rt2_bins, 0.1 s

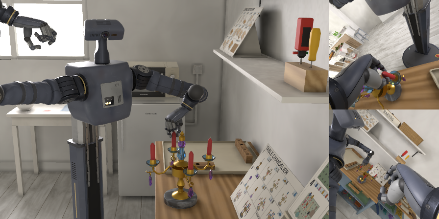R 219 -381 689, 17 30 -94, 47 81 34, 13, tips 18 27 107, 18 67 108, 6 43 74, -10 40 66, -22 39 60. L 377 146 268, 3 0 -100, 48 88 2, 7, tips 15 -31 124, 15 -62 125, 6 -45 63, -10 -43 56, -22 -42 50. Base. Camera 1444 -1076 829, -65 71 -26, 73 68 1

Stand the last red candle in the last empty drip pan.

0 128 128 128 128 128 128 220 128 128 128 128 128 128 128 128 128 128 128 128 128 128 128 128 128 128 128 128 128 225 128 129 128 128 127 128 128 128 128 128 128 128 128 128 128 128 128 128
